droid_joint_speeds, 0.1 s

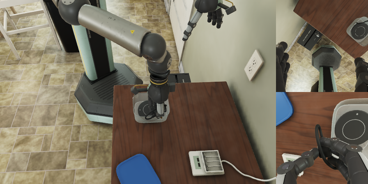R joints 75 7 -71 36 -79 -32 -39, 721 -132 115, 19 -9 -98, -86 47 -21, 20, tips 0 -14 143, 23 4 142, 0 24 148, -23 17 147. L joints 119 14 -122 73 -75 34 -124, 627 128 324, 0 0 -100, 0 -100 0, 126, tips 0 76 145, 23 -74 147, 0 -74 147, -23 -74 147. Torso joints 761. Camera 1020 -442 813, -48 35 -80, 59 81 0

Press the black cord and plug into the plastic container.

[-0.15, 0.04, 0.22, 0.30, -0.23, -0.38, 1.43, 0.96, 0.000, -0.016, 0.013, 0.000, 0.003, 0.011, 0.000, 0.012, 0.011, 0.000, 0.015, 0.004, 0.00, -0.01, 0.00, -0.01, 0.00, 0.00, 0.00, 0.00, 0.000, 0.000, 0.000, 0.000, 0.000, 0.000, 0.000, 0.000, 0.000, 0.000, 0.000, 0.000, 0.000]
